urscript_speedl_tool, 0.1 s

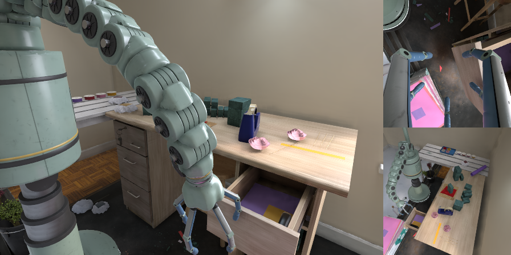R 53 444 437, 18 95 24, 93 -9 -36, 128, tips 0 -70 191, 67 -22 191, 41 57 191, -41 57 191, -67 -22 191. Camera 523, 0 34 94, 100 0 0

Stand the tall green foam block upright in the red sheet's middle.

speedl(in_tool([0.009, 0.002, 0.004, 0.00, 0.00, 0.00]), a=5)
rq_move(77)
set_thumb([0.000, 0.000, 0.000])
set_index([0.000, 0.000, 0.000])
set_middle([0.000, 0.000, 0.000])
set_ring([0.000, 0.000, 0.000])
set_little([0.000, 0.000, 0.000])
